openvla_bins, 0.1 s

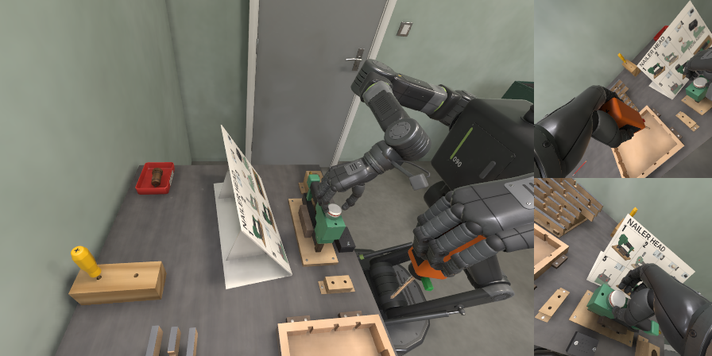R 176 72 609, -9 73 68, -99 0 -12, 35, tips 14 21 124, 21 72 126, 4 71 125, -13 65 122, -27 68 110. L 234 90 314, -8 74 67, 99 12 -2, 36, tips 14 -21 124, 20 -71 125, 3 -72 125, -12 -65 122, -28 -68 109. Base. Camera 675, 8 -73 -67

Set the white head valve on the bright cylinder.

130 122 124 128 128 128 135 128 124 128 128 133 128 128 133 128 128 136 128 128 136 128 128 128 128 128 128 128 54 128 128 128 128 128 128 128 128 128 128 128 128 128 128 128 128 128 128
